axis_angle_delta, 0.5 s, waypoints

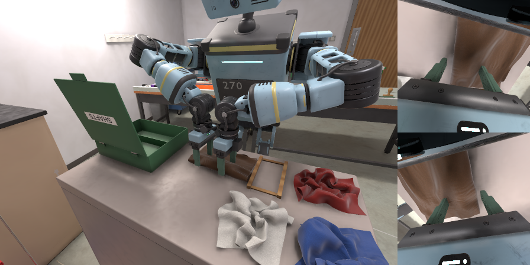R 428 -52 26, 0 0 -100, 99 -13 0, 76. L 440 48 26, -1 0 -100, -99 13 1, 76. Base. Camera 946 226 420, -78 -44 -44, -47 88 -5

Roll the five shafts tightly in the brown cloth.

right position: 0.0 0.0 -1.1; rotation: 1.00 0.04 0.03 0.4
left position: 0.0 -0.1 -1.1; rotation: -0.46 -0.88 -0.08 0.6
